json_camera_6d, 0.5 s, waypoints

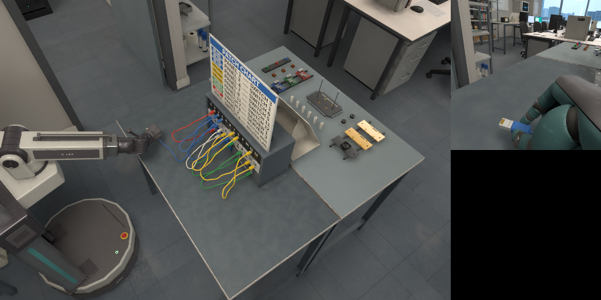R -403 -96 1738, -35 7 94, 66 -68 30, 0, tips 18 41 121, 15 65 123, 7 33 76, -8 29 66, -17 31 57. Base. Camera 1400, 0 -59 -80
{"arm": {"position": [-0.403, -0.096, 1.738], "rotation": [-0.662, -0.725, -0.189, 0.664, -0.685, 0.299], "gripper": 0.000, "thumb": [0.018, 0.041, 0.121], "index": [0.015, 0.065, 0.123], "middle": [0.007, 0.033, 0.076], "ring": [-0.008, 0.029, 0.066], "little": [-0.017, 0.031, 0.057]}, "base": [0.000, 0.000, 0.000]}

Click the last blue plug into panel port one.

{"arm": {"position": [-0.399, -0.140, 1.700], "rotation": [-0.623, -0.781, -0.049, 0.712, -0.592, 0.376], "gripper": 0.001, "thumb": [0.018, 0.054, 0.116], "index": [0.017, 0.050, 0.119], "middle": [0.007, 0.032, 0.070], "ring": [-0.008, 0.029, 0.063], "little": [-0.017, 0.031, 0.057]}, "base": [0.000, 0.000, 0.000]}
